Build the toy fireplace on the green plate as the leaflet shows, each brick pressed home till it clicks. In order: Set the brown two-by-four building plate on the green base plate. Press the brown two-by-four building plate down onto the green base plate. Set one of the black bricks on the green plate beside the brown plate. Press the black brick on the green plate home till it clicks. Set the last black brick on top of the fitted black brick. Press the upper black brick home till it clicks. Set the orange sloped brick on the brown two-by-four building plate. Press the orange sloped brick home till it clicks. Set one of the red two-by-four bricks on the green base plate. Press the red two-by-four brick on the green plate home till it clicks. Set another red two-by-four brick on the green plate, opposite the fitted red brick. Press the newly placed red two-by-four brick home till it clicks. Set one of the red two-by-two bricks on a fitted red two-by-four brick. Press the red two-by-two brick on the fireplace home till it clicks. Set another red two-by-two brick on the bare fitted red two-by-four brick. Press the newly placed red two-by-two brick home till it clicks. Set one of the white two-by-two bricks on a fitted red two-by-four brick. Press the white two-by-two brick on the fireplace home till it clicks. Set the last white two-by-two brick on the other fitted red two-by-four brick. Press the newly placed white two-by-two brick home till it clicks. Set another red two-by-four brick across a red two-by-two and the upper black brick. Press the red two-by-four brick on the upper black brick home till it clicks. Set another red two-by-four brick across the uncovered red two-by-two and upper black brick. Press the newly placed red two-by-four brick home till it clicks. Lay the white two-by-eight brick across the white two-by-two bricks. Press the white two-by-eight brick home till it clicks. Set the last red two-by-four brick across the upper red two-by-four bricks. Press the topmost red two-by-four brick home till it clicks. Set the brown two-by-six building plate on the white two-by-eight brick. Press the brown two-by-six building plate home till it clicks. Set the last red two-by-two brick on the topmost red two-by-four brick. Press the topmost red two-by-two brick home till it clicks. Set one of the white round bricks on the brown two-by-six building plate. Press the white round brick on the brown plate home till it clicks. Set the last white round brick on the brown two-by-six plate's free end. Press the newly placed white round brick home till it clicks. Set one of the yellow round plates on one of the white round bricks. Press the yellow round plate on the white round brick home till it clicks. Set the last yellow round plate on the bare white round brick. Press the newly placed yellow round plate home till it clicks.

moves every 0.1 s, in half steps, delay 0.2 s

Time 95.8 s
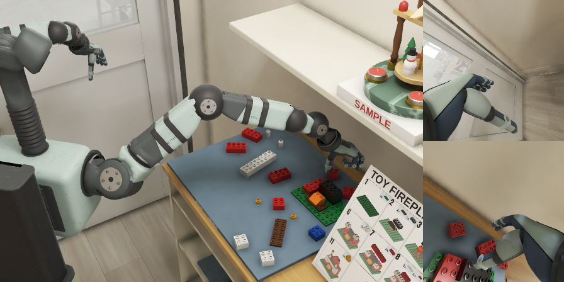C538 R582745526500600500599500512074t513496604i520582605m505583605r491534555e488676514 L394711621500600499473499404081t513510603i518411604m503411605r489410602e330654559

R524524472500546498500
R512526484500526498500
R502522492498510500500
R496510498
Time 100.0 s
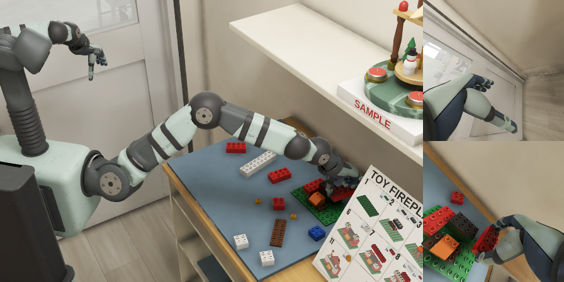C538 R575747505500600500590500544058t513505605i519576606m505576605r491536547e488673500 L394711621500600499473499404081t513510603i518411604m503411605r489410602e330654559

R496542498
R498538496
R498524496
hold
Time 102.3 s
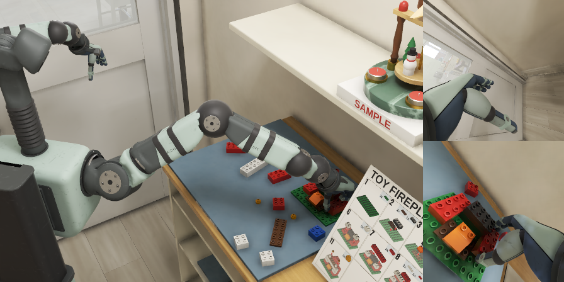C538 R574759506501600500587500550059t512504605i519575606m505575605r491536547e492679500 L394711621500600499473499404081t513510603i518411604m503411605r489410602e330654559

R496504496
R496508496t503519499
hold
hold
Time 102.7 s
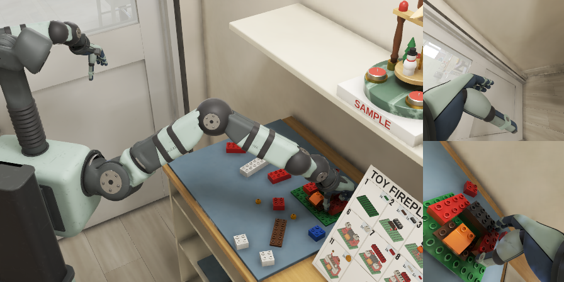C538 R574759506501600500588500548058t512504605i519575606m505576605r491536547e492678500 L394711621500600499473499404081t513510603i518411604m503411605r489410602e330654559

hold
Rt502514500i499493500m500494500
Rt501505500i500498500m500498500
Rt500499500i500501500m500501500
hold
Rt500499500i500501500m500501500
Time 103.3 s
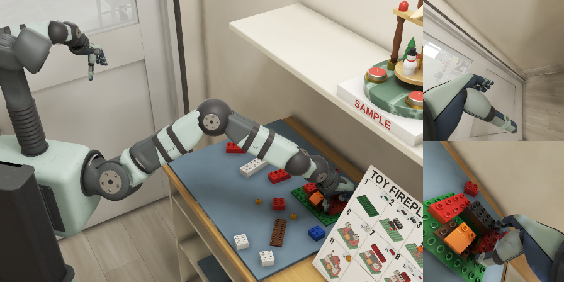C538 R574759506501600500588499548060t512504605i520576605m505576605r491536547e492679500 L394711621500600499473499404081t513510603i518411604m503411605r489410602e330654559

Rt500499500
Rt500497500i500503500m500503500
Rt500495500i500505500m500506500r500499502
Rt500495500m500505500r500499504
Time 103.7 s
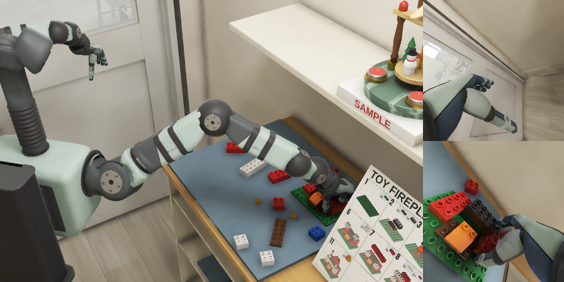C538 R574760506500600500588500548063t512502605i520578605m505578605r491536547e492679500 L394711621500600499473499404081t513510603i518411604m503411605r489410602e330654559

Rr500498505
R498496500r500499505
R498484500t501499500r500500504
R498472500r500500503
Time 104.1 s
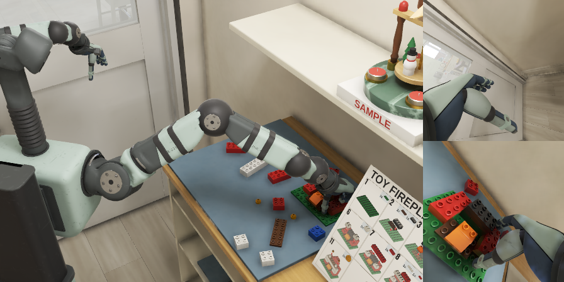C538 R574760506500600500588500548074t512497605i520582605m505583605r491534552e492679500 L394711621500600499473499404081t513510603i518411604m503411605r489410602e330654559

R504464502
R516464508
R532480516
R540498522
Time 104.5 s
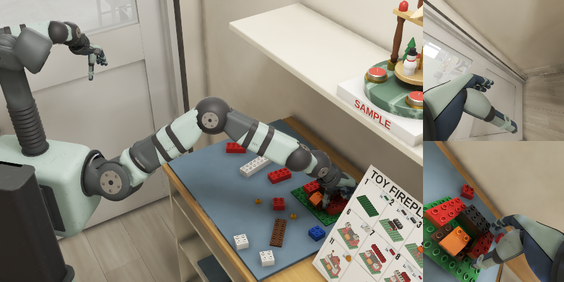C538 R575754506500600500588500548074t513496605i520582605m505583605r491534555e491677500 L394711621500600499473499404081t513510603i518411604m503411605r489410602e330654559

R536508520m500499500
R524508514
R508508504
R498510500
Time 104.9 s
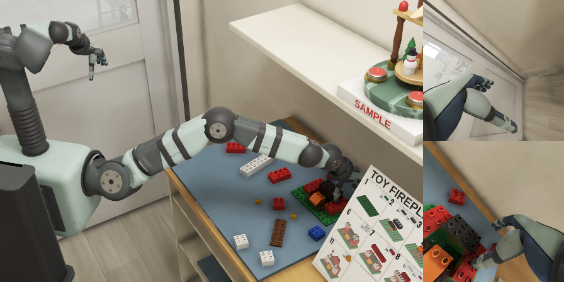C538 R583754510500600500588500548074t513496605i520582605m505583605r491534555e495683499 L395711621500600499473499404081t513510603i518411604m503411605r489410602e330654559

R496516498
R496524498
R498528498
R498538496500500502500
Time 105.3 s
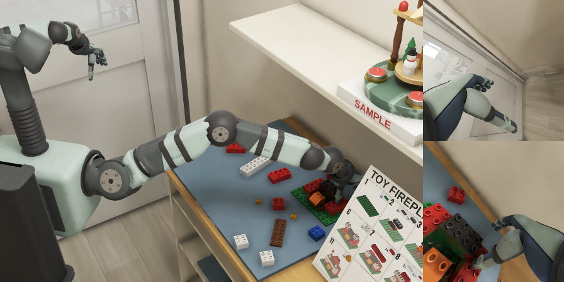C538 R584756511501600500588499548075t512495604i520582605m505582605r491534555e496686499 L394711621500600499473499404081t513510603i518411604m503411605r489410602e330654559

R496538494t502503501
R496534492t504504501
R496514490t505505501
R496496490t506505501
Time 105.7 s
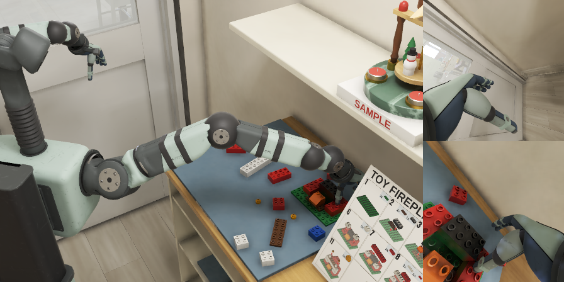C538 R584758512500600498588501548077t509493604i520582605m505582605r491534555e497688499 L394711621500600499473499404081t513510603i518411604m503411605r489410602e330654559

R498494492t506504501
R496494498
hold
R496496500t502503501
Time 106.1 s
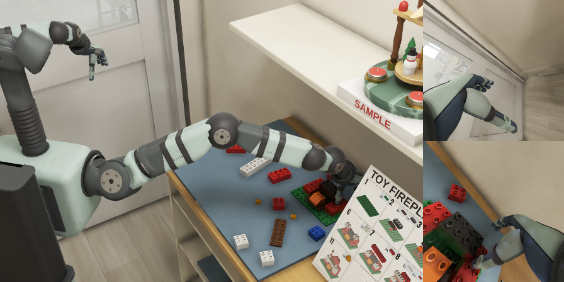C538 R584757510499600499588502548074t514496604i520582605m505582605r491534555e497687498 L395711621500600499473499404081t513510603i518411604m503411605r489410602e330654559

R498496500502500498500
Rt501501500
hold
Rt500499500i500499500m500499500
